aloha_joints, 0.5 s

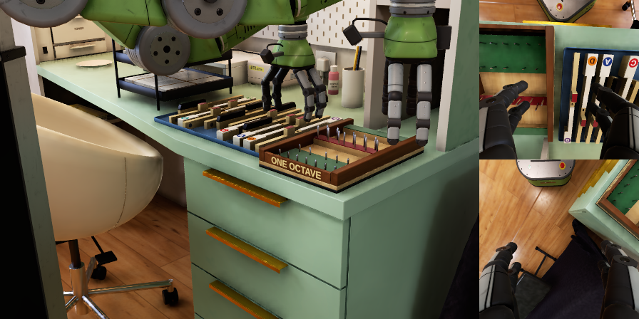R joints -32 29 40 39 127 138 69, 553 93 176, 0 0 -100, 0 100 0, 126, tips 18 -74 147, 18 74 147, -18 74 147, -18 -74 147. L joints 40 -19 51 81 62 -151 -14, 358 431 97, 0 0 -100, -81 59 0, 99, tips 18 57 146, 18 -57 147, -18 -57 147, -18 57 147. Torso joints 686. Base. Camera 472 -701 407, -19 92 -35, 98 19 -3
[0.700, -0.324, 0.894, 1.415, 1.087, -2.628, -0.242, 0.78, 0.018, 0.057, 0.146, 0.018, -0.057, 0.147, -0.018, -0.057, 0.147, -0.018, 0.057, 0.147, -0.551, 0.512, 0.694, 0.679, 2.221, 2.414, 1.202, 1.00, 0.018, -0.074, 0.147, 0.018, 0.074, 0.147, -0.018, 0.074, 0.147, -0.018, -0.074, 0.147, 0.686, 0.000, 0.000, 0.000]

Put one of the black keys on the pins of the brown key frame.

[0.779, -0.359, 0.946, 1.430, 1.114, -2.653, -0.237, 0.78, 0.018, 0.057, 0.146, 0.018, -0.057, 0.147, -0.018, -0.057, 0.147, -0.018, 0.057, 0.147, -0.552, 0.511, 0.694, 0.680, 2.221, 2.413, 1.203, 1.00, 0.018, -0.074, 0.147, 0.018, 0.074, 0.147, -0.018, 0.074, 0.147, -0.018, -0.074, 0.147, 0.686, 0.000, 0.000, 0.000]
